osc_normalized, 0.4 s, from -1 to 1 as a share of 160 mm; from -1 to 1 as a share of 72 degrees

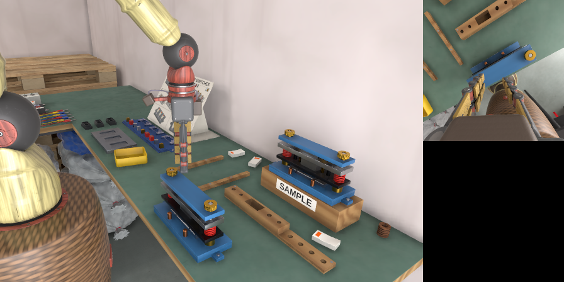R 406 46 199, 1 -1 -100, -18 -98 1, 46. Base. Camera 248 -696 570, 28 88 -38, 96 -29 2

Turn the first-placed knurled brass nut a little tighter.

[-0.068, 0.219, -0.056, -0.001, 0.001, 0.662, 0.30, 0.000, 0.000, 0.000]
